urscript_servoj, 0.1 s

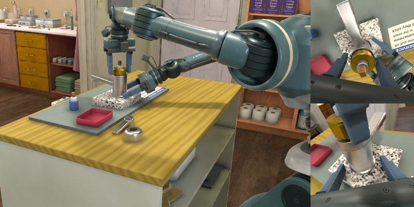R joints 83 -17 -118 38 -16 10 -61, 601 266 57, 40 80 -43, 89 -45 0, 81. L joints 103 30 -107 52 -75 89 -166, 608 284 144, 0 0 -100, -10 -100 0, 65. Torso joints 334. Base. Camera -461 952 442, 74 -59 -32, -61 -79 3
servoj([1.4573, -0.3044, -2.0578, 0.6714, -0.2791, 0.1705, -1.0571]) # right
rq_move(67) # right
servoj([1.8063, 0.5302, -1.8662, 0.9088, -1.3012, 1.5588, -2.8911]) # left
rq_move(104) # left
set_torso([0.334])
set_base([0.000, 0.000, 0.0000])

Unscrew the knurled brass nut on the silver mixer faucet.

servoj([1.4463, -0.3238, -2.0862, 0.6391, -0.2800, 0.1931, -1.0460]) # right
servoj([1.8045, 0.5285, -1.8662, 0.9011, -1.3013, 1.5592, -2.8970]) # left
rq_move(197) # left
